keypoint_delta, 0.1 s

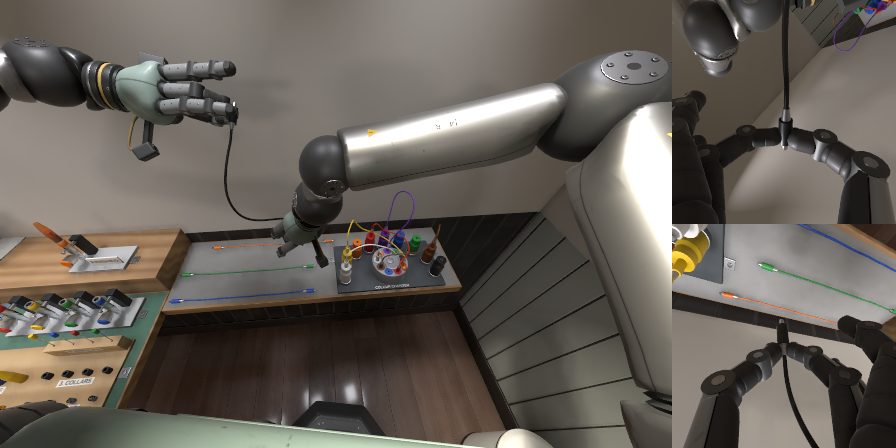R -87 435 376, -26 86 44, -86 0 -51, 2, tips 0 -10 145, 23 57 147, 0 9 147, -23 49 147. L -156 141 377, 97 24 9, -23 63 74, 4, tips 0 12 128, 23 -78 145, 0 -9 130, -23 -85 143. Base. Camera 1514, 0 72 69, 100 0 0

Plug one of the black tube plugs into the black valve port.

R547479505499500500506500506t500512495i500500500m500484492r500500500 L518493500489529495492527512t500484490i500500500m500527476r500496497 B500500500
